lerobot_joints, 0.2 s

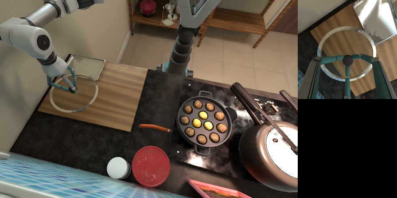R joints 92 67 -76 61 -97 100 58, 581 -558 122, 0 0 -100, -42 91 -1, 28, tips 0 -18 197, 18 11 199, -19 12 199. Torso joints 293. Base. Camera 909 -160 759, -46 -4 -89, -13 99 2
{"j1.pos": 92.5, "j2.pos": 67.1, "j3.pos": -76.1, "j4.pos": 61.3, "j5.pos": -97.2, "j6.pos": 99.5, "j7.pos": 58.4, "grip.pos": 16, "thumb_x.pos": 0.0, "thumb_y.pos": -18.4, "thumb_z.pos": 197.3, "index_x.pos": 17.7, "index_y.pos": 10.7, "index_z.pos": 198.9, "middle_x.pos": -18.8, "middle_y.pos": 11.6, "middle_z.pos": 199.2, "t1.pos": 293.1, "forward.pos": 0.0, "left.pos": 0.0, "turn_left.pos": 0.0}

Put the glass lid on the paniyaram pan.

{"j1.pos": 93.5, "j2.pos": 64.2, "j3.pos": -75.0, "j4.pos": 68.3, "j5.pos": -96.2, "j6.pos": 102.4, "j7.pos": 68.2, "grip.pos": 21, "thumb_x.pos": 0.0, "thumb_y.pos": 12.9, "thumb_z.pos": 184.0, "index_x.pos": -27.2, "index_y.pos": -14.5, "index_z.pos": 174.9, "middle_x.pos": 27.0, "middle_y.pos": -15.8, "middle_z.pos": 174.3, "t1.pos": 293.1, "forward.pos": -0.1, "left.pos": 0.0, "turn_left.pos": 0.0}
